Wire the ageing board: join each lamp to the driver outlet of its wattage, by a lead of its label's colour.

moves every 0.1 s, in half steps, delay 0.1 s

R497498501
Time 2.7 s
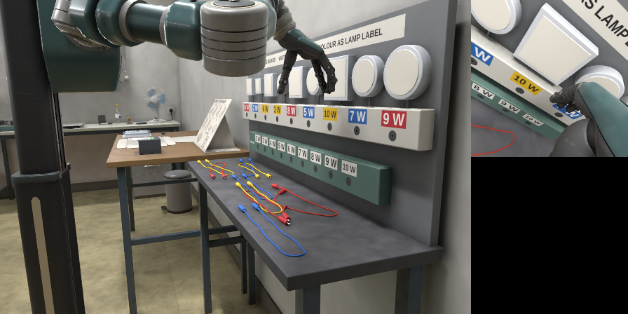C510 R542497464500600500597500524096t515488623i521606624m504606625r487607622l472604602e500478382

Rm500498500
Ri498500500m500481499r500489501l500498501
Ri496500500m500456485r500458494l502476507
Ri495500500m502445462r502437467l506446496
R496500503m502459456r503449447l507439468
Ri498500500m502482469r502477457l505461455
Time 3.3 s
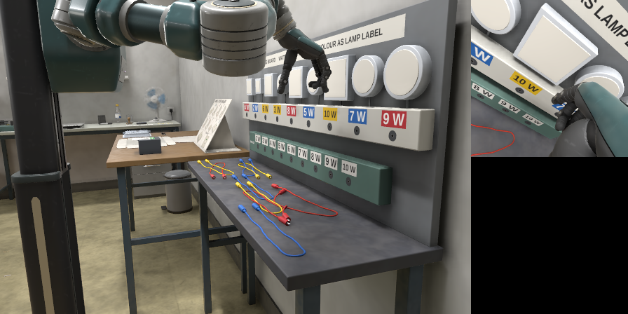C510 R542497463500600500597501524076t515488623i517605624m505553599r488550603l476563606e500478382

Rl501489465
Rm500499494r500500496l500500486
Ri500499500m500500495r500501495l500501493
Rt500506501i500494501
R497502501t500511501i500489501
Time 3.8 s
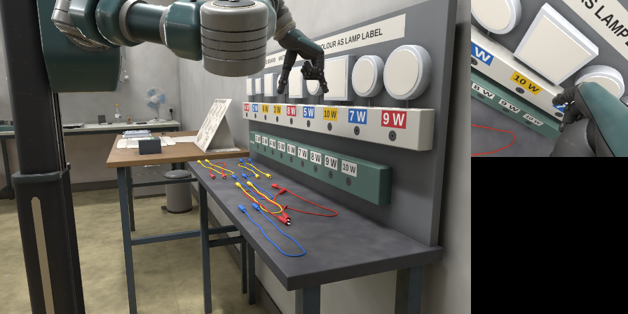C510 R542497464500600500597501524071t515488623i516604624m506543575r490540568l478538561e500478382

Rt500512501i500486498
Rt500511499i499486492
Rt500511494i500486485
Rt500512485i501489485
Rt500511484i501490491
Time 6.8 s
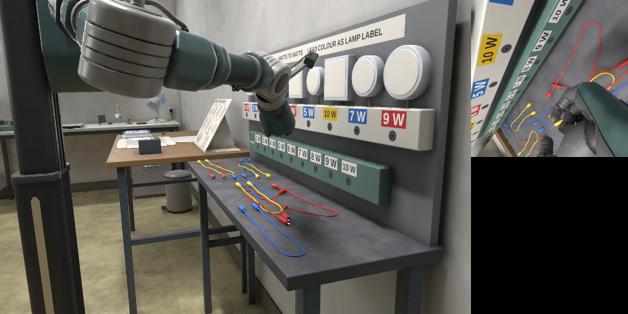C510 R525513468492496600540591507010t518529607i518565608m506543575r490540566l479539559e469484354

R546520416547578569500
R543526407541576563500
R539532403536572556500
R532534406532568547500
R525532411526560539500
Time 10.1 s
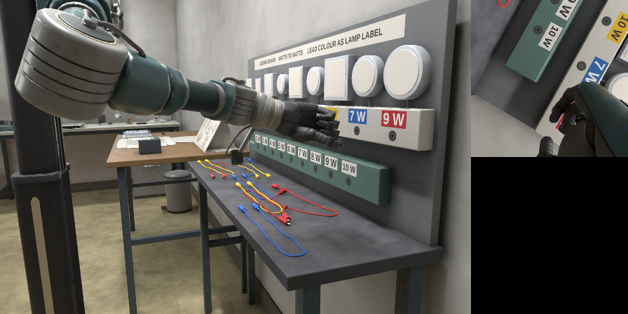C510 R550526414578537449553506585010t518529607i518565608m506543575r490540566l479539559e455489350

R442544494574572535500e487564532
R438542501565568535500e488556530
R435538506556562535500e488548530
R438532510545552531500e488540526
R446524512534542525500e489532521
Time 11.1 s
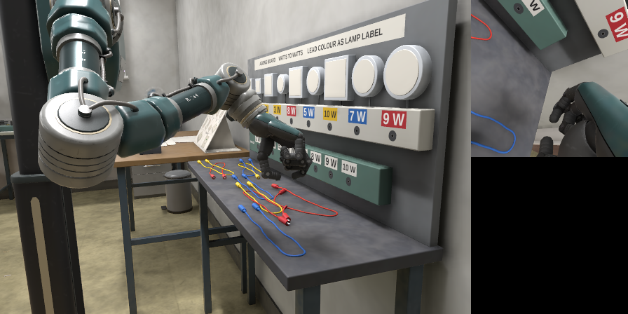C510 R524542415505594467599500513010t517529607i518565608m506543575r490540566l479539559e449512362

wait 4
R498500499
hold
hold
R497498501
B500503500
B502510500
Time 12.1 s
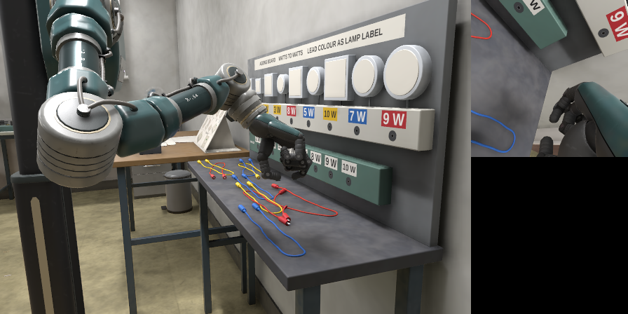C510 R524542415505594466599500514010t517529607i518565608m506543575r490540566l479539559e449512362

B503521500
B505533500
B506543500
B508551500
B509557501
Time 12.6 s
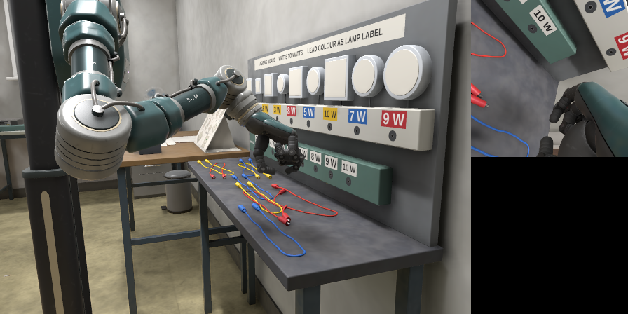C510 R523542430505594466599500514010t517529607i518565608m506543575r490540566l479539559e448512375

B509562501
B509565500
B510567500
B510567500
B510566500
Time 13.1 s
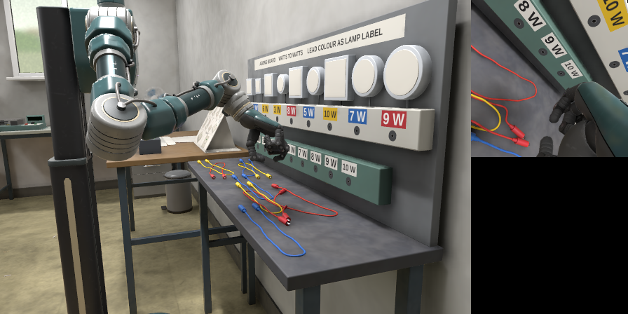C510 R520542465505594466599500514010t517529607i518565608m506543575r490540566l479539559e445512409

B509562500
B508557500
B507550501
B506543500
B505534500
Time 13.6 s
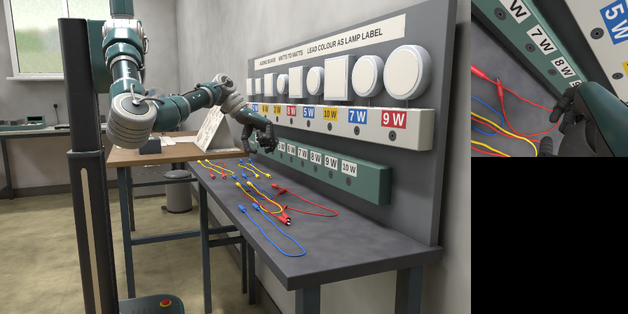C510 R517542497505594466599500514010t517529607i518565608m506543575r490540566l479539559e442511441

B504524500
B502512500
hold
hold
hold
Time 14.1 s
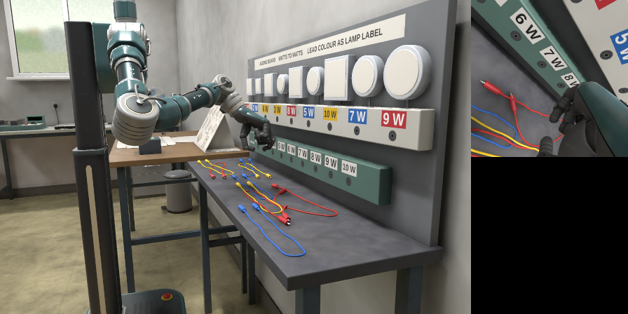C510 R516542505505594466599500514010t517529607i518565608m506543575r490540566l479539559e441511452

hold
hold
hold
hold
hold
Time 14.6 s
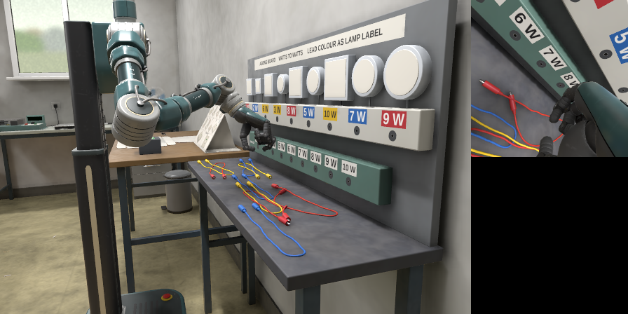C510 R516542505505594466599500514010t517529607i518565608m506543575r490540566l479539559e441512452

E499500
E483500
E455500
E423501
E404501
E404501
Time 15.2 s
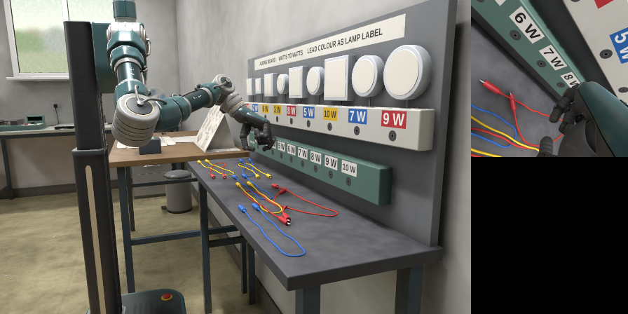C510 R516542505505594466599500514010t517529607i518565608m506543575r490540566l479539559e441512452

E427501
hold
hold
hold
hold
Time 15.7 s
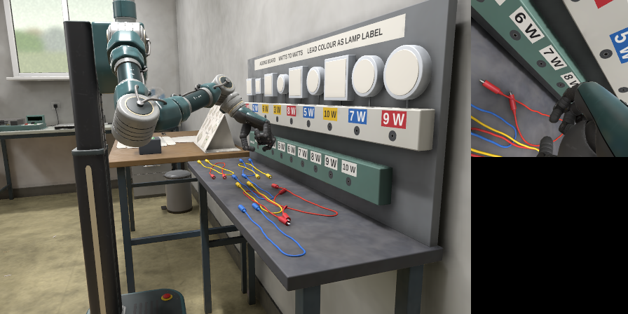C510 R516542505505594466599500514010t517529607i518565608m506543575r490540566l479539559e441512452

hold
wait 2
R492480518500494500500t499494500i499505500
R487464538500486500500t499489501i499511500
R485466566500478500500t498485504i498515504
R485484590500472500500t497484511i498515511
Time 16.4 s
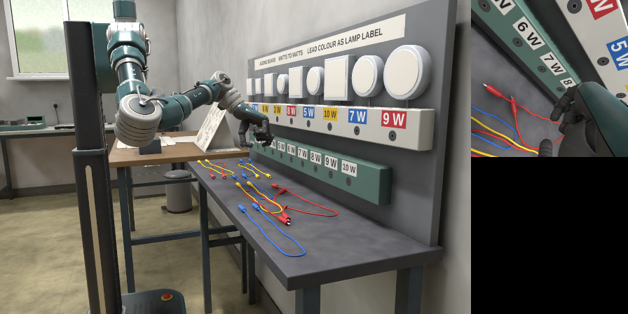C510 R516540507506594467599500517015t517526607i517568608m506543575r490540566l479539559e443512453

R492514604500470500500t498489510
R498540604500470500500t498494506i499505506
R502556602500470500500
R503560600500470500500
R509558600500470500500t501500500
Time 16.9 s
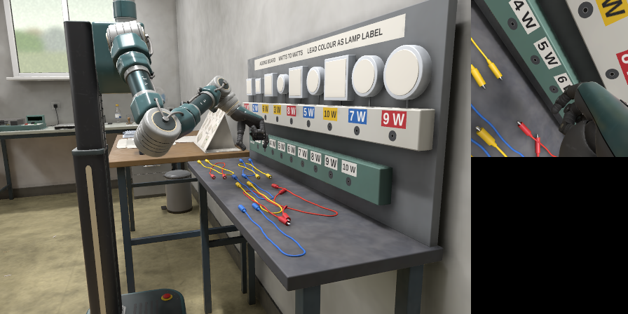C510 R514544534515594469590500544042t514508618i515586619m506543575r490540566l479539559e451521467

R519552600500470498500
R537542591502472498500
R547536577502474500500
R539540545502480500500
R520544516502488500500
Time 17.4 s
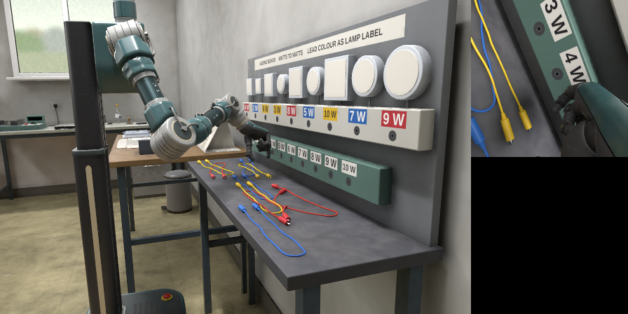C510 R522557559522594474575501566042t515508618i514586619m506543575r490540566l479539559e458527483

R506530500
hold
R498500500500500498500
hold
hold
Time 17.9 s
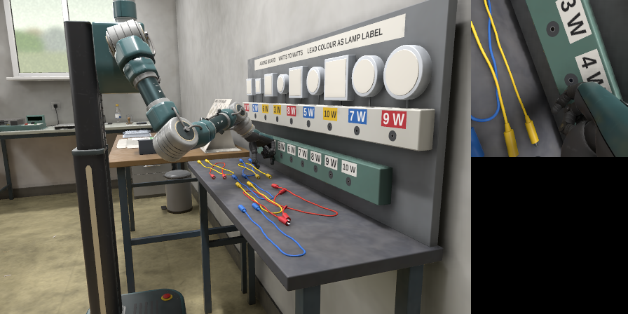C510 R525563561524594475571500570042t515508618i514586619m506543575r490540566l479539559e458527483

R494518498
R488538496
R486544496
R488538498
R488526498
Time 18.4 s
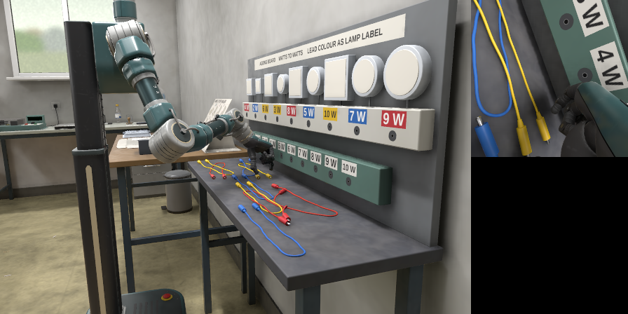C510 R524570560524594475571500570042t515508618i514586619m506543575r490540566l479539559e455529483

R482514496
R474504494e490498484
R470498494
R478484496
R492470500500498500500t500502497i500497496
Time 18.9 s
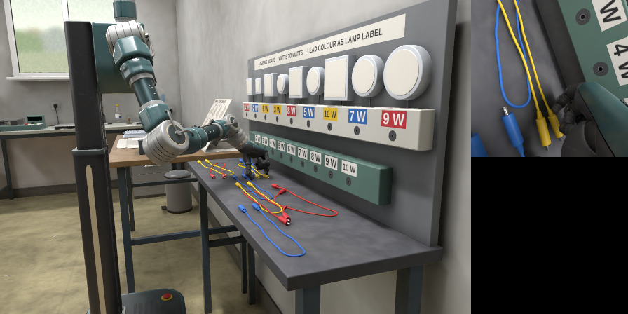C510 R519573559524594476571500570042t515508618i514586619m506543575r490540566l479539559e452529480

R504470502500490500500t501508489i501492488
R506480502500480500500t502512489i502489489
R506486502500476500500t502511492i502490493
R506486502500476500500t501509498i501490499
R504488502500476500500t501509500i501495500
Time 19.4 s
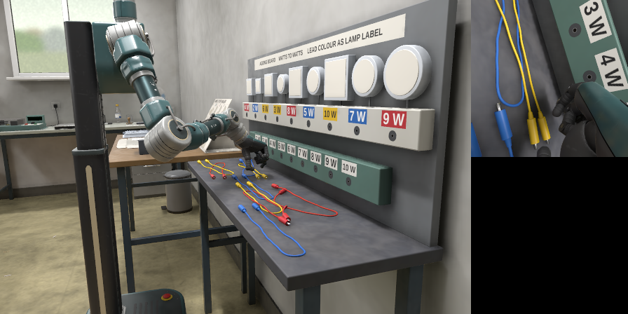C510 R519567559527594479562500578025t516519607i516574608m506543575r490540566l479539559e455525476

R504488502500478500500t500504498i501495498m500500498r500500499l500500499
R504490502500480500500t500496500i500498500m500500499r500499500l500500501
R504490502500482500500t500499500i500496501
R504490502500484500500t500501501m500500501l500500501
R504490502500486500500t500504500i500498500
